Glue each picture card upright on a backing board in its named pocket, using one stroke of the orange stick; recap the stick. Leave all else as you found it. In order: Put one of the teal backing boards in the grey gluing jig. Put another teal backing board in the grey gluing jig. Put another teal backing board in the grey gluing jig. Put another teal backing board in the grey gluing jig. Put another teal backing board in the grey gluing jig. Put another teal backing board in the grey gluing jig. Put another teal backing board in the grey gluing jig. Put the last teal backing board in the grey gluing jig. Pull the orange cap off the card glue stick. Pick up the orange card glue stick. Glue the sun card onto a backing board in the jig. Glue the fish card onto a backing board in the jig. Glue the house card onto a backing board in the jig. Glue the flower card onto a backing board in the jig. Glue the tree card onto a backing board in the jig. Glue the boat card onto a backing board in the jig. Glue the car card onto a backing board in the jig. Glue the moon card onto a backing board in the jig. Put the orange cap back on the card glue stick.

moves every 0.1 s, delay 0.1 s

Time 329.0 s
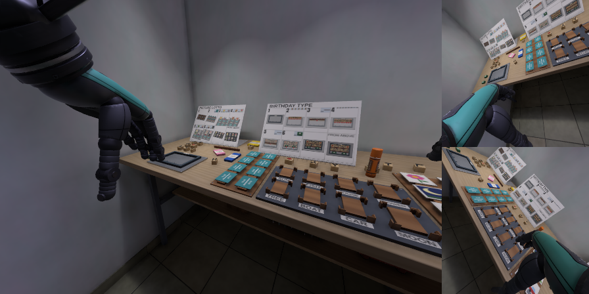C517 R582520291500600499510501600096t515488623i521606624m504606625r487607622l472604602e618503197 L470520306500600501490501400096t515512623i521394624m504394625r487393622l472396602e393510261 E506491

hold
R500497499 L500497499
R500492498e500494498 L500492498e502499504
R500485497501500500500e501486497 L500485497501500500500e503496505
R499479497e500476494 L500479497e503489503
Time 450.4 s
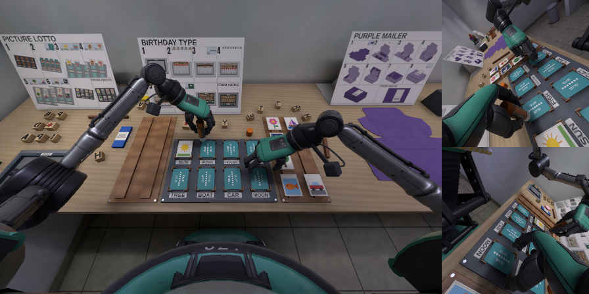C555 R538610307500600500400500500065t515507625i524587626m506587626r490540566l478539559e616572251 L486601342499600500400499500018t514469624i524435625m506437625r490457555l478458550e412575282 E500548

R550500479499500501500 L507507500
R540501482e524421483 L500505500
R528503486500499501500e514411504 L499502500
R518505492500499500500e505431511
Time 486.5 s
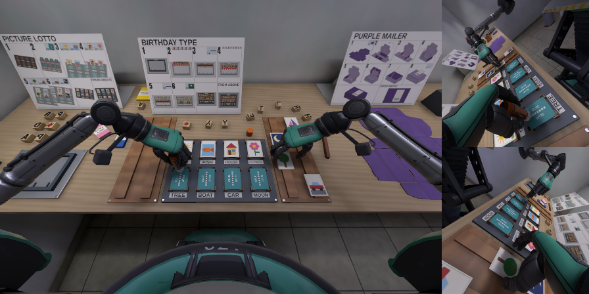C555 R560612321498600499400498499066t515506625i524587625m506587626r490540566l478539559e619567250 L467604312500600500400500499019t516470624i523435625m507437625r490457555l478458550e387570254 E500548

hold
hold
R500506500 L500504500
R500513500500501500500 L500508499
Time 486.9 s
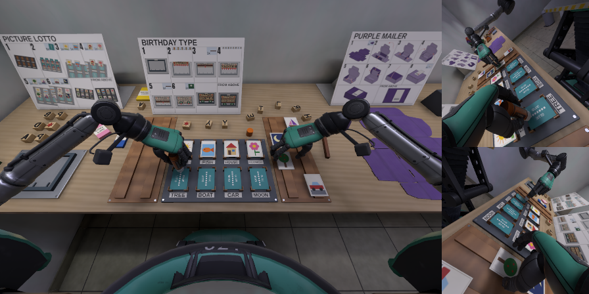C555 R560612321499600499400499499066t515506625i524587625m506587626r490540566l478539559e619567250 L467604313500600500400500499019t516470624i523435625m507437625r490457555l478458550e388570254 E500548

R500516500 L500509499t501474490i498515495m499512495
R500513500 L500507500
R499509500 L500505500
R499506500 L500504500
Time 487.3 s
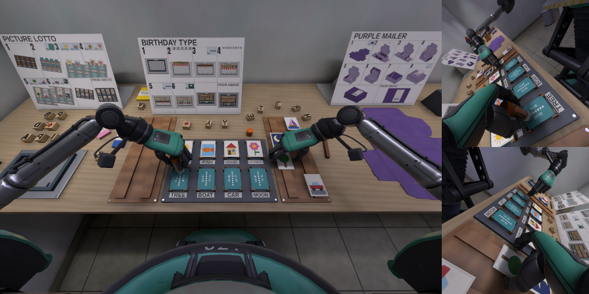C555 R560618321499600499400499500066t515506625i524587625m506587626r490540566l478539559e618569250 L467607312500600500400500500019t515469624i523435625m507437625r490457555l478458550e388571254 E500548

R500503500
hold
hold
hold
Rt500505500i500495500m500495500 L499503497
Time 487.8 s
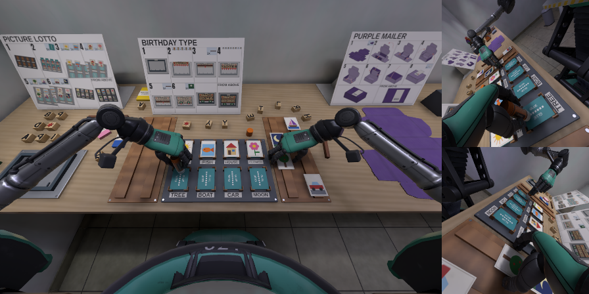C555 R559619321499600499400499500066t515506625i524587625m506587626r490540566l478539559e618570250 L467607313500600500400500500018t515469624i523435625m507437625r490457555l478458550e388571254 E500548

L499503494
Ri500495500m500495500 L499503489500501501500
Rt500504500i500495500m500494500 L500503485
Rt500504500i500495500m500494500 L500503482
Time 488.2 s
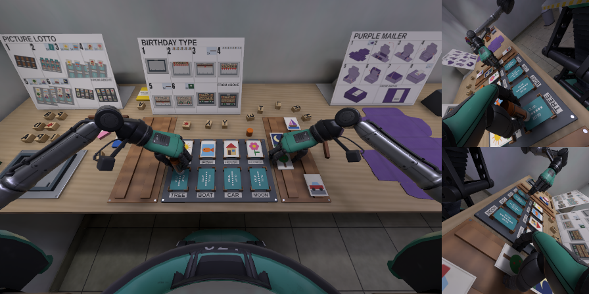C555 R559619321499600499400499500057t515511625i524582625m506582626r490540566l478539559e618570249 L466607311500600501400500500018t514469624i523435625m507437625r490457555l478458550e387570252 E500548

Rt500499500i500495500m500494500 L500503481
Rt500502500i500499500m500499499 L499503481
Rt500507500i500499500m500498499r500500498l501500499 L499503482
Rt500509500r500500497l501500497 L500503483
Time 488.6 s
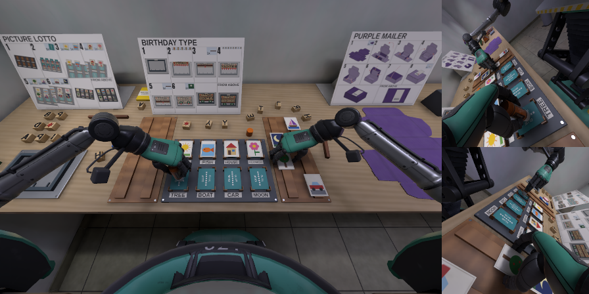C555 R560619321499600499400499500054t515509625i524578626m506578626r490540566l478539559e618570249 L467607304500600501400500500018t514469624i523435625m507437625r490457555l478458550e384567248 E500548

Ri499498499m500497499 L500503485
Rt500507499i499497499m500496499r500500497 L500503490
Rr500500497l500500498
Rl500500498 Lt504474490m499513494
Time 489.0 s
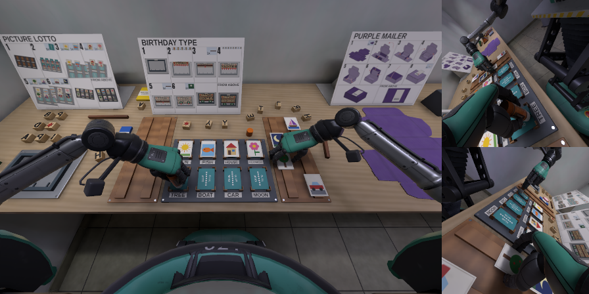C555 R560619321499600499400499500053t515512625i523579625m506579625r490540563l479539557e618570249 L467607299500600501400500500018t514469624i523435625m507437625r490457555l478458550e381563245 E500548

Ri500497500r500501497l500501498
hold
R500496500 L499499499
R500489500r499501499l500501499 L499493499
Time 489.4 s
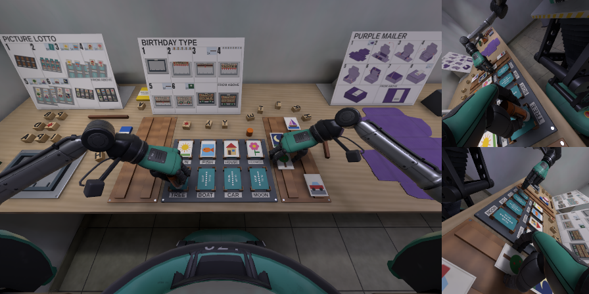C555 R560619321499600499400499500053t515512624i524579625m506579625r490541559l479540554e618570249 L467607299500600501400500500018t514469624i523435625m506437625r490457555l478458550e381563245 E500548

R494482499 L497484501
R485477497 L493475504
R470480494e497500508 L483476512
R455489491 L470486521
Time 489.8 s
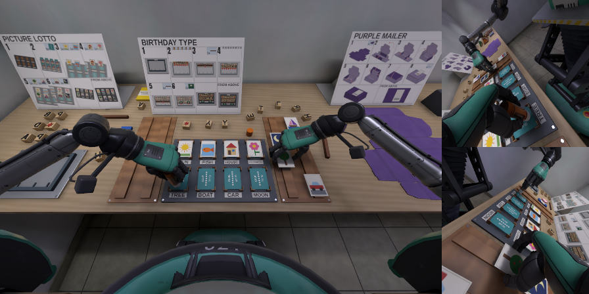C555 R557613321499600499400499500053t515512624i524579625m506579625r490542559l478541553e618568250 L465602299500600501400500500018t514469624i523435625m506437625r490457555l478458550e380561246 E500548

R445497489 L460495529
R441500488 L457500531
R441500489 L457500531
R442500489 L457500531
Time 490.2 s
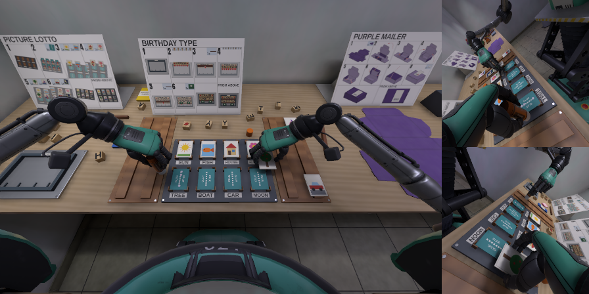C555 R537611317499600499400499500053t515512624i524579625m506579625r490542559l478541553e613574256 L452598309500600500400500500018t514469624i523435625m506437625r490457555l478458550e379556246 E500548

R443500489 L457500531
R443499488 L458500530
R442500488 L460500528
R442499488 L465500525
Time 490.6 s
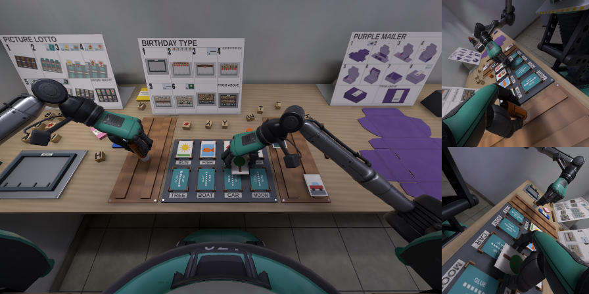C555 R514611312499600499400499500053t515512624i524579625m506579625r490542559l478541553e601582264 L434598321500600500400500500018t514469624i523435625m506437625r490457555l478458550e379557248 E500548

R442500489 L472502520
R442499489 L481504515
R442500488 L488505509
R443499488
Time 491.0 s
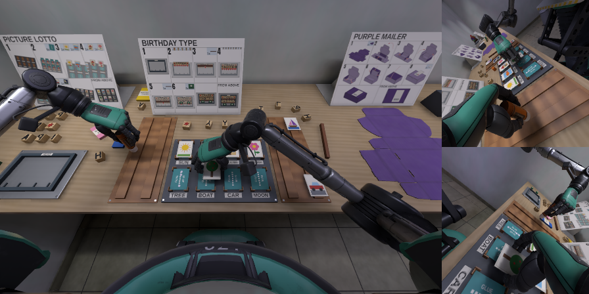C555 R491611308499600499400499500053t515512624i524579625m506579625r490542559l478541553e585588272 L423599330500600500400500500018t514469624i523435625m506437625r490457555l478458550e382560253 E500548

R449501489
R458501492
R472504495
R485505497
